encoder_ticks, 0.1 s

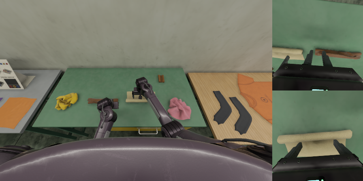R joints 21 -8 -20 65 -3 -88 25, 531 -37 933, 0 0 -100, 0 100 0, 110. L joints -18 -3 -14 113 39 -71 -28, 425 178 974, 37 0 -93, -1 100 0, 30. Torso joints 944. Base. Head 0 56. Camera 127 1 1643, 56 0 -83, 0 -100 0
2291,1955,1816,2790,2016,1048,2328,110,1847,2008,1891,3338,2486,1238,1729,30,944,0,0,2048,2047,2686

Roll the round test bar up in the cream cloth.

2266,1962,1808,2823,2018,1041,2331,110,1845,2009,1890,3339,2487,1238,1729,30,944,0,0,2048,2047,2686
